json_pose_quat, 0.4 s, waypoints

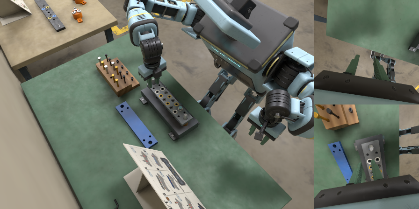R 480 -133 152, 0 0 -100, -99 10 0, 26. L 371 333 173, 0 1 -100, 0 -100 -1, 42. Base. Camera 916 437 1028, -35 -44 -82, -76 65 -3
{"right": {"position": [0.480, -0.133, 0.152], "rotation": [0.001, -0.670, 0.742, 0.001], "gripper": 0.026}, "left": {"position": [0.371, 0.333, 0.173], "rotation": [0.004, -1.000, 0.002, -0.002], "gripper": 0.042}, "base": [0.000, 0.000, 0.000]}

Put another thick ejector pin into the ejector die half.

{"right": {"position": [0.503, -0.284, 0.151], "rotation": [-0.001, -0.670, 0.742, 0.001]}}
